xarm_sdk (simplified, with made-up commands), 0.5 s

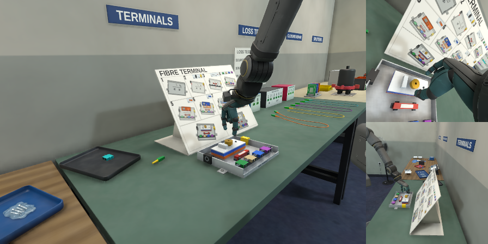R 382 -343 85, 1 0 -100, 44 -90 0, 30, tips 13 10 104, 13 69 105, 5 36 62. Base. Camera 410 302 292, 18 -95 -27, -98 -17 -5
arm.set_servo_cartesian([382.4, -342.8, 84.6, 179.8, -0.2, 25.9])
arm.set_gripper_position(319)
arm.move_thumb(12.6, 9.9, 104.4)
arm.move_index(12.9, 69.0, 105.3)
arm.move_middle(5.4, 36.4, 61.9)
base.move(0.0, 0.0, 0.0)

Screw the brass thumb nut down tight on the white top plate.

arm.set_servo_cartesian([360.1, -329.5, 156.1, 180.1, -0.1, 32.4])
arm.set_gripper_position(427)
arm.move_thumb(13.1, 2.7, 104.2)
arm.move_index(13.0, 75.9, 105.1)
arm.move_middle(5.5, 36.2, 62.4)
base.move(-0.1, 0.0, 0.0)
